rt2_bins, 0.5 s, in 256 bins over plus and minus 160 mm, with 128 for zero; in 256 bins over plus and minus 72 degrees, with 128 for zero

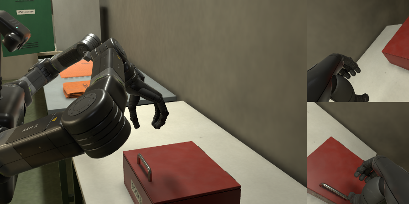R 451 -82 262, -3 0 -100, 99 10 -3, 36, tips 15 21 124, 21 72 125, 4 72 126, -12 73 121, -27 75 109. L 468 268 260, 24 -9 -97, -91 33 -26, 51, tips 15 -14 124, 21 -80 125, 4 -80 125, -13 -80 122, -28 -83 109. Base. Camera 256 -1005 620, 22 93 -30, 97 -23 -1

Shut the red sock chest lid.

0 128 128 133 128 128 128 159 128 128 128 128 128 128 128 128 128 128 128 128 128 128 128 128 128 128 128 128 128 119 128 128 128 128 128 128 128 128 128 128 128 128 128 128 128 128 128 128
